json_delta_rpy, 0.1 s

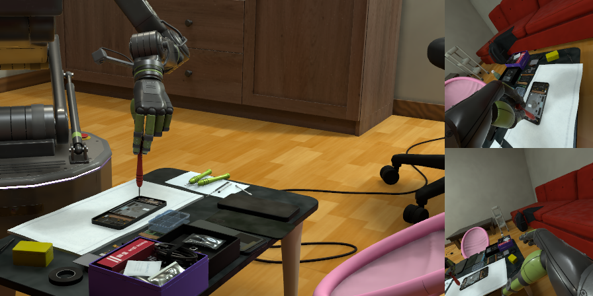R 579 -169 519, 6 86 -50, 97 6 22, 96, tips 15 -12 123, 21 106 124, 4 106 125, -13 107 122, -28 104 102. L 517 266 390, 8 -11 -99, -100 -2 -8, 0, tips 14 -40 124, 25 -55 125, 6 -54 125, -11 -43 56, -22 -42 51. Camera 1878 70 796, -93 25 -28, 25 97 2

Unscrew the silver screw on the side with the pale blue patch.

{"left": {"position": {"x": -0.3, "y": 0.3, "z": 0.1}, "rotation": {"roll": 0.4, "pitch": 0.1, "yaw": 6.0}}}
